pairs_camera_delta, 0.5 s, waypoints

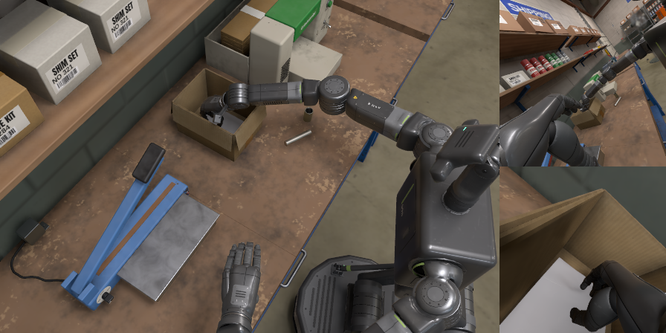R -137 -162 1602, -3 53 85, -85 -46 26, 22, tips 15 21 124, 15 72 126, 6 44 74, -10 40 66, -22 40 60. L 3 240 975, 6 -1 100, -12 99 2, 96, tips 15 12 123, 21 -106 124, 4 -106 125, -13 -107 122, -28 -104 102. Camera 1294, 2 -53 -85

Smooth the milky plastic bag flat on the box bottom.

R: position x=-15 y=-7 z=+9 rotation rx=+0.3 ry=-0.2 rz=+0.2 grip=-6 thumb thumb_x=+0 thumb_y=+6 thumb_z=-1 index index_x=+0 index_y=+0 index_z=+0 middle middle_x=+0 middle_y=+0 middle_z=-1 ring ring_x=+0 ring_y=+0 ring_z=-1 little little_x=+0 little_y=+0 little_z=-1 | L: position x=-1 y=+0 z=+0
